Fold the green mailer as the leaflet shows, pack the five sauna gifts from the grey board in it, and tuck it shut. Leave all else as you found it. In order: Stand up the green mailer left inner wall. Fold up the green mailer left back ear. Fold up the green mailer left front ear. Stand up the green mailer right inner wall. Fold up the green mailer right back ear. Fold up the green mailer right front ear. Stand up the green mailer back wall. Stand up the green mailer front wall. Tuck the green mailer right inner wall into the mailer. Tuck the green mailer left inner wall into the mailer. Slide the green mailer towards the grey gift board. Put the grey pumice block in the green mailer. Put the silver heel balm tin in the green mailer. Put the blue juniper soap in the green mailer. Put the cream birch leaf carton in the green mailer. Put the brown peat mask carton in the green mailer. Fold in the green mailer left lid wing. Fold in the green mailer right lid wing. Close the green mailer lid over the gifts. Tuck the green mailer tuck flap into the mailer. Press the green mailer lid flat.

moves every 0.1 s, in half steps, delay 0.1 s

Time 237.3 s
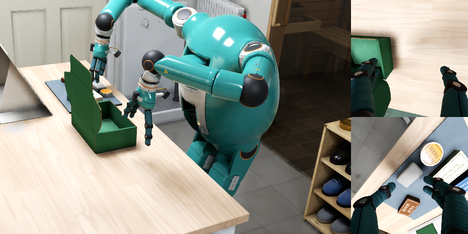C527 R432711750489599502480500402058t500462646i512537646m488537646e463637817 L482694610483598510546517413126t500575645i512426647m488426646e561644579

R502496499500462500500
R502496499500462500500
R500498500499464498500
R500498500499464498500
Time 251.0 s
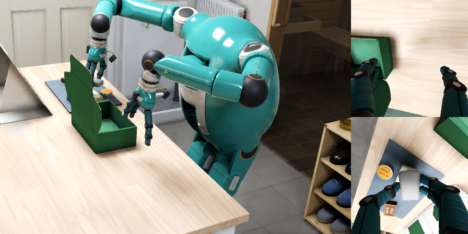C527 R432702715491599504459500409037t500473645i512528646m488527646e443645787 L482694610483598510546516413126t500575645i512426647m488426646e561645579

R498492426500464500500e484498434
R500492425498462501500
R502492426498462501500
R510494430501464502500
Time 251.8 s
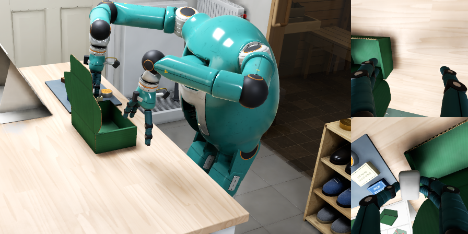C527 R435700685489599499511500401037t500473645i512528646m488527646e439647758 L482694610483598510546516413126t500575645i512426647m488426646e561645579

R542506441500464500500
R541504444498466501500
R535502451498470501500
R521502471499482498500
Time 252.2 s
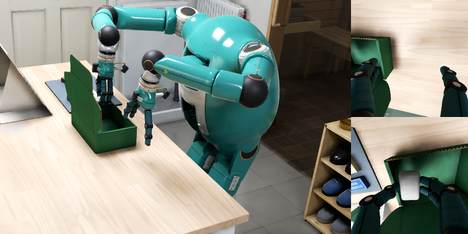C527 R445701670490599496541500409037t500473645i512528646m488527646e440648746 L482694610483598510546516413126t500575645i512426647m488426646e561645579

hold
hold
hold
R502522499
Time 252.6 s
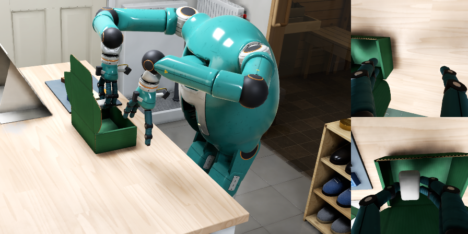C527 R448701666491599495549500413037t500473645i512528646m488527646e441649743 L482694610483598510546517413126t500575645i512426647m488426646e561645579

R504546499e500516500
R502564499
R500570500
R500564500
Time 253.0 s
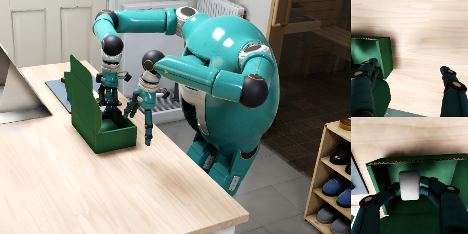C527 R448710666491599495548500413037t500473645i512528646m488527646e441652743 L482694610483598510546517413126t500575645i512426647m488426646e561645579

R500548500
R500534500
R500524500
R500512500
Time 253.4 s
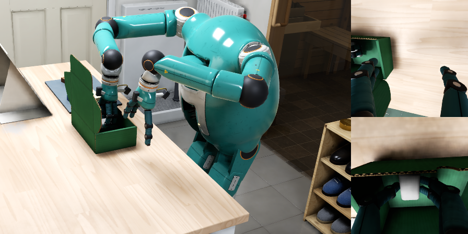C527 R448721666491599495548500413037t500473645i512528646m488527646e442659743 L482694610483598510546517413126t500575645i512426647m488426646e561645579

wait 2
R502500499t500509498i500492498m500492498
Rt500503499i500497499m500497499
R500500500t500499500i500501500m500501500
Rt500498500i500502500m500502500
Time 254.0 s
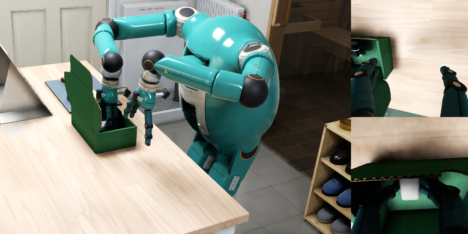C527 R449723666491599495548500413038t500473645i512528646m488527646e442660742 L482694610483598510546517413126t500575645i512426647m488426646e561645579

Rt500497500i500504500m500504500
Rt500496500i500505500m500505500
Rt500487500i500512500m500512500
Rt500489500i500509500m500510500
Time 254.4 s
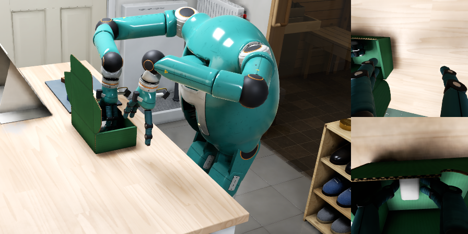C527 R448723666491599495548500413046t500469645i512532646m488532646e442660743 L482694610483598510546517413126t500575645i512426647m488426646e561645579

Ri500507500
hold
Rt500498500
hold
R500494500
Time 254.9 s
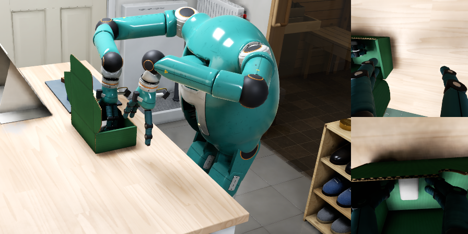C527 R448723666491599495548500413065t500459646i512540646m488540646e442660743 L482694610483598510546517413126t500575645i512426647m488426646e561645579

R500472500
R500446500
R498422501
R494412507
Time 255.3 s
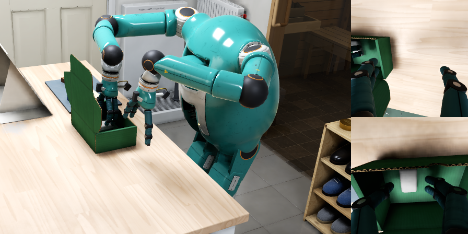C527 R448715666491599495548500413065t500458646i512540646m488540646e441656743 L482694610483598510546517413126t500575645i512426647m488426646e561645579

R478428532501500502500
R459456560
R446476578e490480583
R444488583498500501500e495484589
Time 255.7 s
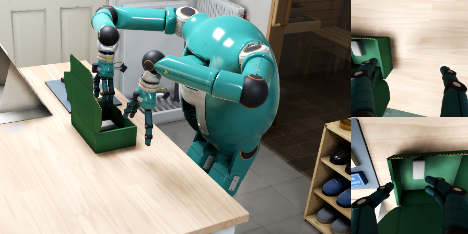C527 R444702673490599495548500412065t500458646i512540646m488540646e440649750 L482694610483598510546517413126t500575645i512426647m488426646e561645579

R456498589499500503500
R476502595
R497508599501500502500
R514514599
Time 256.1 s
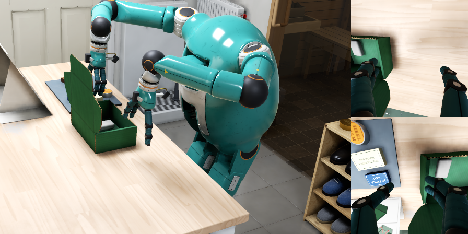C527 R434700695489599493548500412065t500458646i512540646m488540646e440646771 L482694610483598510546517413126t500575645i512426647m488426646e561645578

R520516599499500503500
R522516599
R522516599
R521518597500500500500
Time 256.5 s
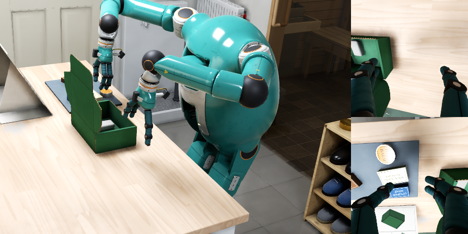C527 R438704717487599493549500413065t500458646i512540646m488540646e446645794 L482694610483598510546517413126t500575645i512426647m488426646e561645578

R520516587
R518512572
R511506541500500500500
R502502512
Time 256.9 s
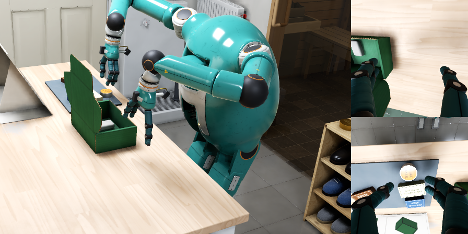C527 R442707735487599492548500412065t500458646i512540646m488540646e458640812 L482694610483598510546517413126t500575645i512426647m488426646e561645578

hold
hold
R499518498
R498536494
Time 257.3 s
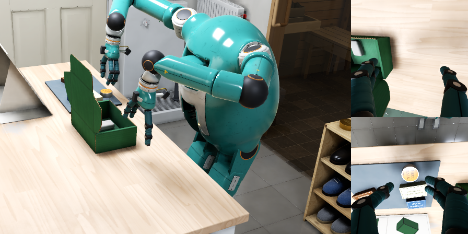C527 R442707735486599492549500413065t500458646i512540646m488540646e459639813 L482694610483598510546517413126t500575645i512426647m488426646e561645578

R496544495e489516487
R497546497
R499544498
R502538499
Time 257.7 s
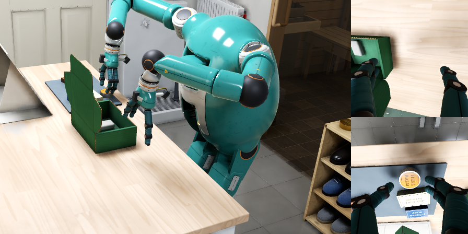C527 R442717735487599492549500413065t500458646i512540646m488540646e457643812 L482694610483598510546517413126t500575645i512426647m488426646e561645579

R500520500
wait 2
R500500500
Rt500504500i500496500m500496500
Rt500505500i500495500m500495500
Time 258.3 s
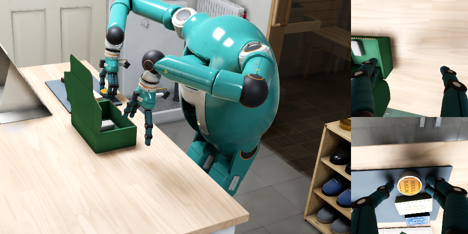C527 R442721735487599492549500413065t500458646i512540646m488540646e456645811 L482694610483598510546517413126t500575645i512426647m488426646e561645579

Rt500505500m500495500
Rt500505500i500495500m500495500
Rt500505500i500495500m500495500
Rt500505500i500495500m500495500
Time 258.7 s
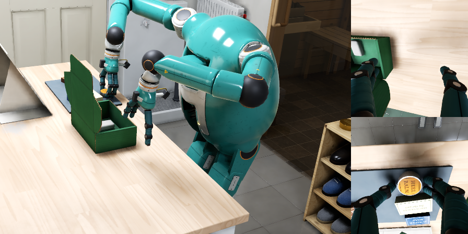C527 R442721735487599492549500413056t500463646i512536647m488536647e456645811 L482694610483598510546517413126t500575645i512426647m488426646e561645579

Rt500505500i500495500m500495500
Rt500505500i500495500m500495500
Rt500500499i500499500m500495500
Rt500503499i500498499m500498499
Rt500509498i500494499m500495499
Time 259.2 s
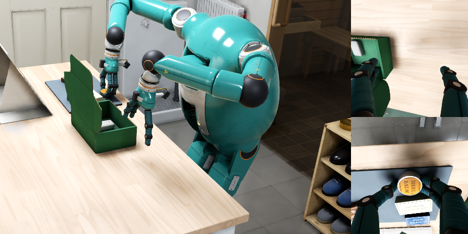C527 R442721735487599492549500413047t500467646i512531647m488530647e456645811 L482694610483598510546517413126t500575645i512426647m488426646e561645579

Rt500515497i500491498m500492498
Rt500515497i500490498m500491498
Ri500489498m500490498
hold
Rm500489498
R500494500
R499462498
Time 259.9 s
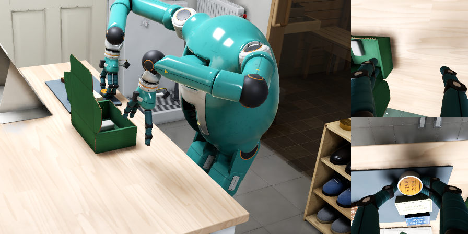C527 R442721735487599492549500413044t500469645i512531646m488530646e456645811 L482694610483598510546517413126t500575645i512426647m488426646e561645579

R497430493
R493426469
R486440441
R481460415
